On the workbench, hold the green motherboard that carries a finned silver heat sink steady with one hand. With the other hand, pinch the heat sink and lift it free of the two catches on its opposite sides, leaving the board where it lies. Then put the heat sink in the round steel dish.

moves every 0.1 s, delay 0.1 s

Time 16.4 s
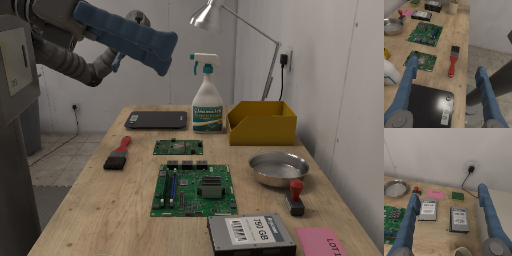C521 R491521366591540496511466407124e379548332 L451557528508549413400502491124e389580612

hold
Re502503501
Re507508502
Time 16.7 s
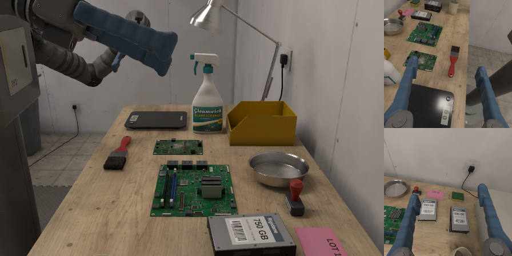C521 R491521366591540496511466407124e379549332 L451557528508549413400502491124e389580612

Re511513504
Re514516505
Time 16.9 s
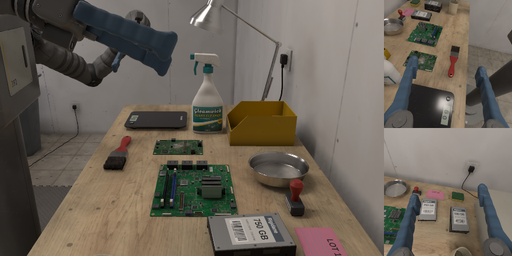C521 R491521366591540496511466407124e380551332 L451557528508549413400502491124e389580612

Re515517506
R500500500e517518507
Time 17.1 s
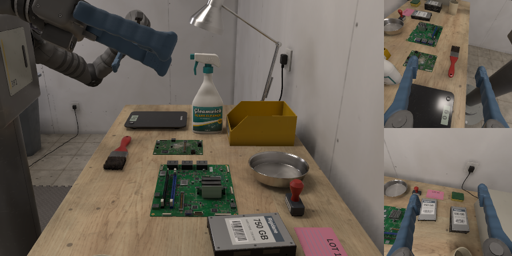C521 R491521366592540496511466407124e383554333 L451557528508549413400502491124e389580612

Re518518508
Re520519510
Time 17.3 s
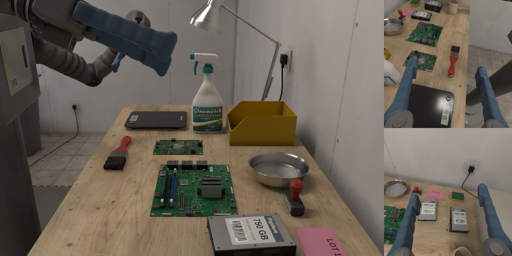C521 R491521366592540496511466407124e386557335 L451557528508549413400502491124e389580612

Re521519511
Re523519512
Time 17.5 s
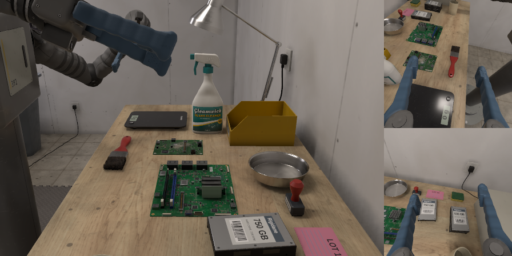C521 R491521366592540496511466407124e389560337 L451557528508549413400502491124e389580612

Re518515510
hold
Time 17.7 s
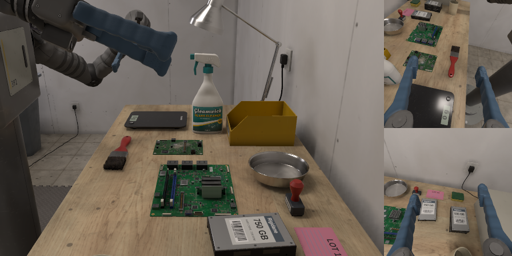C521 R491521366592540496511466407124e393563339 L451557528508549413400502491124e389580612

hold
hold
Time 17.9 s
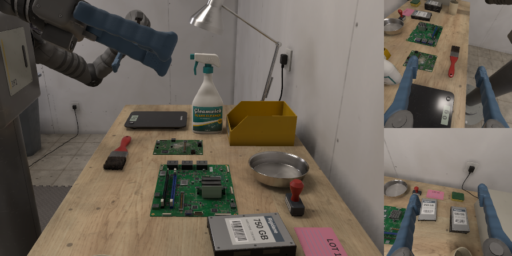C521 R491521366591540496511466407124e394564339 L451557528508549413400502491124e389580612

R500501501500500500460 L501501499500500500460
R502507506501501502460e497495497 L506503491501498501460
R504514513502502504460e493487493 L513507481503496502460
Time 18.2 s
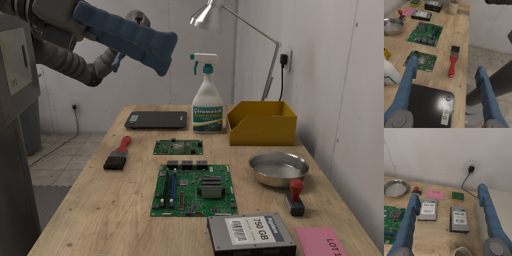C521 R491522366591540496511466407124e394564339 L451557528508549413400502491124e390580612

R507525523503503507500e489475489 L522512467505493503460
R509533531504503509460e493470489 L529516457506490504460
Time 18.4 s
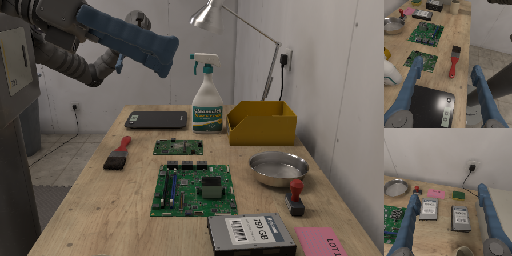C521 R492524369590543495511468406106e392560337 L454559524510551414401500489084e394581609

R510539536505503510470e497463489 L533518450507489505460
R510540538506503511500e502460492 L535519448507488505460
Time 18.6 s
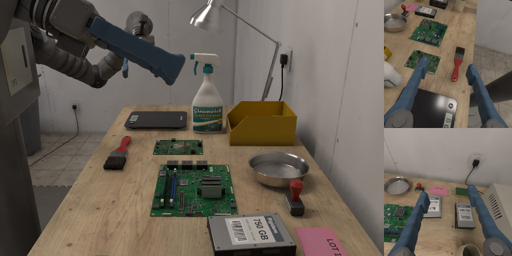C521 R493530374588548494510470405083e392553335 L459561517513554417401498483084e400581605

R508539536506503511500e508463495 L534518450507488505460
R507537533505503510500e519481502 L532517453507489504460
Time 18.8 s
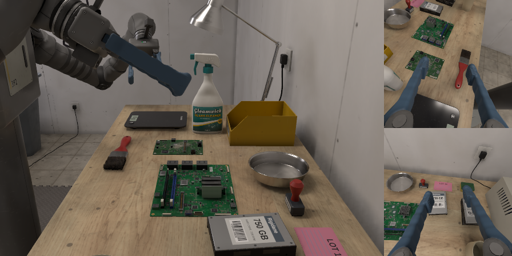C521 R495537381584554494510474404062e393546334 L465565508516558420403496477063e407581599

R507537533505503510500e530500509 L532517453507489504460
R508539536506503510500e537510515 L533518451507488505460
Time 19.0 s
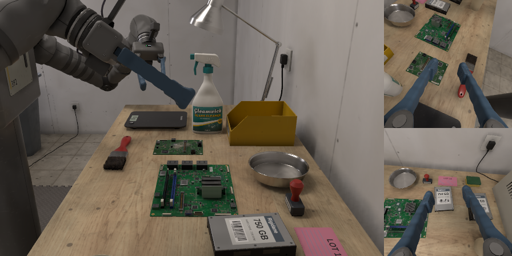C521 R496544386581559494509477403062e397545335 L470567500519562424405494471044e414580593

R509540538506503511500e539512517 L534519449508488505460
R508541539505503511500e538507518 L535520448508488505469
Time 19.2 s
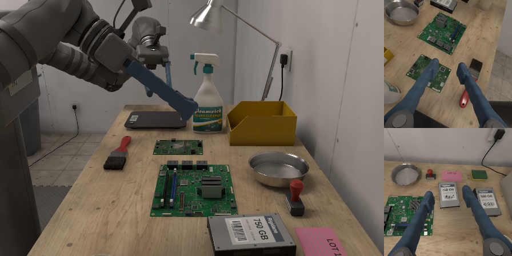C521 R498550392577564494508481402062e404547338 L476571491522566428407492464018e420579586

R508541538505503511500e535503517 L535520447508487505500
R509542537505504511500e533499517 L535521447508487505500
